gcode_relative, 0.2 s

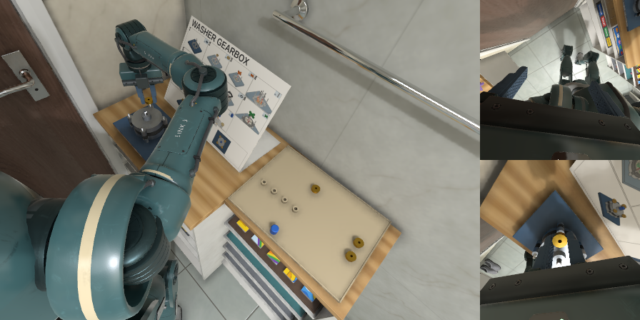R 573 -110 100, 0 1 -100, 23 -97 -1, 25. L 241 243 453, 0 0 -100, 0 -100 0, 110. Base. Camera -56 -344 679, 57 -7 -82, -2 -100 8

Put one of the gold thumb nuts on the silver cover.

T1 G91 G1 X-0.2 Y-0.6 Z-3.9 A0.0 B0.0 C0.0 S13.4
